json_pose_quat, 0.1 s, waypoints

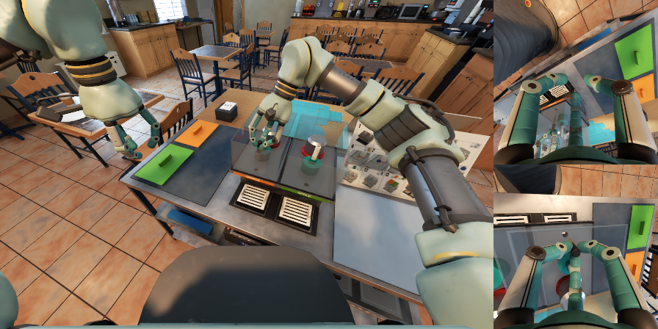R 513 -41 292, -17 36 -92, 80 60 9, 9, tips 0 -14 146, 10 5 146, -11 5 146. L 408 253 365, 1 0 -100, 37 93 0, 30, tips 0 23 147, 20 -11 147, -20 -12 147. Base. Camera 107 0 616, 69 0 -72, 0 -100 0
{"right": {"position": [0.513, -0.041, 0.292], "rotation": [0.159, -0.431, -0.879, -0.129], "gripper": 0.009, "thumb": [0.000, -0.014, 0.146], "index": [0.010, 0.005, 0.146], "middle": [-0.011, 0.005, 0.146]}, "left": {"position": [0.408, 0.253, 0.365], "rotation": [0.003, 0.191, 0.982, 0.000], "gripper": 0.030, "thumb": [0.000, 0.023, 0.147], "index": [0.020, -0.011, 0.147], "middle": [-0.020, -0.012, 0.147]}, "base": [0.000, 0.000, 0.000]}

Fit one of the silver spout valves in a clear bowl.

{"right": {"position": [0.513, -0.040, 0.283], "rotation": [0.159, -0.431, -0.879, -0.132], "gripper": 0.000, "thumb": [0.000, -0.004, 0.141], "index": [0.000, -0.002, 0.139], "middle": [0.000, -0.003, 0.139]}, "left": {"position": [0.408, 0.254, 0.364], "rotation": [0.002, 0.182, 0.983, -0.002], "index": [0.020, -0.012, 0.147], "middle": [-0.020, -0.011, 0.147]}, "base": [0.000, 0.000, 0.001]}
